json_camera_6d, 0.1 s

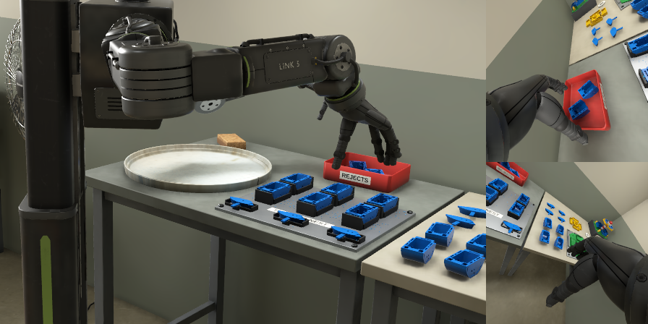R 197 -2 1150, -4 96 27, 87 -10 49, 81, tips 13 -10 103, 18 89 104, 3 90 105, -11 90 102, -24 88 86. L 259 -120 1863, -4 96 27, -99 -7 9, 81, tips 13 10 103, 20 -89 104, 5 -89 106, -8 -34 56, -18 -32 50. Base. Camera 553, 4 -96 -27
{"right": {"position": [0.197, -0.002, 1.150], "rotation": [-0.495, -0.257, 0.830, 0.868, -0.101, 0.486], "gripper": 0.081, "thumb": [0.013, -0.010, 0.103], "index": [0.018, 0.089, 0.104], "middle": [0.003, 0.090, 0.105], "ring": [-0.011, 0.090, 0.102], "little": [-0.024, 0.088, 0.086]}, "left": {"position": [0.259, -0.120, 1.863], "rotation": [-0.104, 0.265, -0.959, -0.994, -0.068, 0.089], "gripper": 0.081, "thumb": [0.013, 0.010, 0.103], "index": [0.020, -0.089, 0.104], "middle": [0.005, -0.089, 0.106], "ring": [-0.008, -0.034, 0.056], "little": [-0.018, -0.032, 0.050]}, "base": [0.000, 0.000, 0.000]}

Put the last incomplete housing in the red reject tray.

{"done": true}
